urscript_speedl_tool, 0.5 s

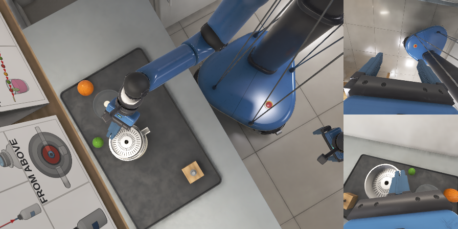R -186 1172 56, -41 69 -59, -83 -2 55, 2. L 561 1298 23, -1 100 -3, -46 2 89, 94. Base. Camera 1354, 1 99 10, 100 -1 0

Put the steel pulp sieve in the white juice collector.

speedl(in_tool([-0.016, -0.002, 0.016, 0.00, 0.00, 0.00]), a=5) # right
rq_move(255) # right
speedl(in_tool([0.000, 0.000, 0.000, 0.00, 0.00, 0.00]), a=5) # left
rq_move(0) # left
set_base([0.000, 0.000, 0.000])
